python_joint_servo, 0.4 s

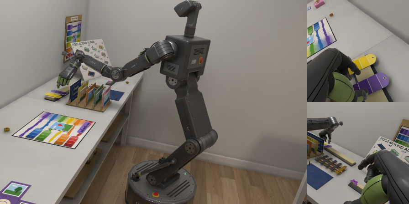R joints 20 30 -5 115 82 -75 -12, 439 -119 224, -1 58 -82, 64 63 44, 50, tips 15 2 124, 15 91 125, 6 44 74, -10 40 66, -21 39 60. L joints 45 17 5 55 -30 -92 100, 577 508 74, 26 10 -96, 39 -92 1, 19, tips 15 -23 124, 15 -70 126, 7 -44 75, -10 -40 66, -21 -39 59. Torso joints 457. Base. Camera -903 1588 727, 53 -77 -36, -77 -61 16
right.servo_j([0.355, 0.523, -0.079, 2.002, 1.434, -1.305, -0.202])
right.gripper.move(0.050)
right.move_thumb(0.015, 0.002, 0.124)
right.move_index(0.015, 0.091, 0.125)
right.move_middle(0.006, 0.044, 0.074)
right.move_ring(-0.010, 0.040, 0.066)
right.move_little(-0.021, 0.039, 0.060)
left.servo_j([0.792, 0.300, 0.082, 0.963, -0.516, -1.612, 1.741])
left.gripper.move(0.019)
left.move_thumb(0.015, -0.023, 0.124)
left.move_index(0.015, -0.070, 0.126)
left.move_middle(0.007, -0.044, 0.075)
left.move_ring(-0.010, -0.040, 0.066)
left.move_little(-0.021, -0.039, 0.059)
torso.move(0.457)
base.move(0.000, 0.000, 0.000)

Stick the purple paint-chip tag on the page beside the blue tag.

right.move_thumb(0.015, 0.003, 0.125)
right.move_index(0.015, 0.092, 0.126)
right.move_middle(0.006, 0.044, 0.073)
right.move_ring(-0.010, 0.041, 0.066)
left.servo_j([0.802, 0.294, 0.082, 0.929, -0.528, -1.606, 1.775])
left.move_little(-0.021, -0.040, 0.059)
